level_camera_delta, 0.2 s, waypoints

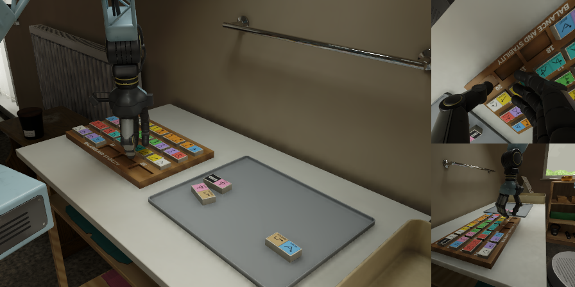R -226 526 1060, 0 100 4, -2 -4 100, 40, tips 0 -33 176, 30 30 178, 0 31 178, -30 30 178. Camera 1365, 1 44 90, 100 -1 0

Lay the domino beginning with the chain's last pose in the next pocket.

R539500464499474501501t500500500i500500500m500500500r500500500
